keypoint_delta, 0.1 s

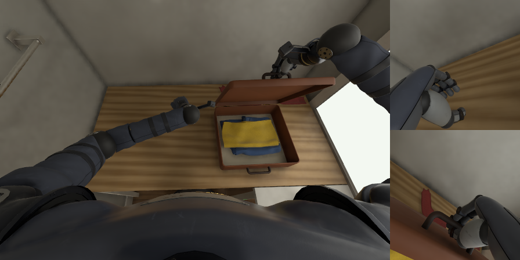R 310 407 434, 0 100 -2, -3 2 100, 0, tips 16 46 122, 24 54 125, 5 49 123, -10 43 56, -22 42 51. L -57 621 429, -5 98 18, 40 19 -90, 31, tips 14 -24 124, 21 -70 125, 4 -70 125, -12 -70 121, -28 -72 110. Base. Head 0 63. Camera 1588, 0 89 45, 100 0 0

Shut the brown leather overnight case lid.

R499501491501501500500500509t501517492i498493498m500495497r500500500l501499501 L499500500503500496499499504t500500500i500500500m500500500r500501500l500500500
